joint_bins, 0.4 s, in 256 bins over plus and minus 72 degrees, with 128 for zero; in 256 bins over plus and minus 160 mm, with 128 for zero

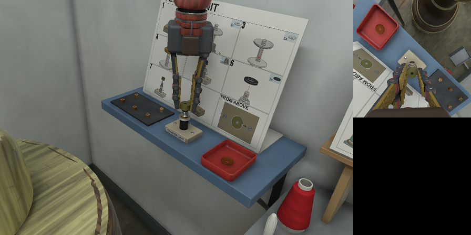R joints 1 7 37 103 0 33 147, 512 -7 93, 1 0 -100, -53 85 0, 23. Torso joints 260. Base. Camera -24 -294 409, 74 43 -51, 52 -85 5

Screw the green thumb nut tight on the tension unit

128 128 128 128 127 129 160 73 128 128 128 128
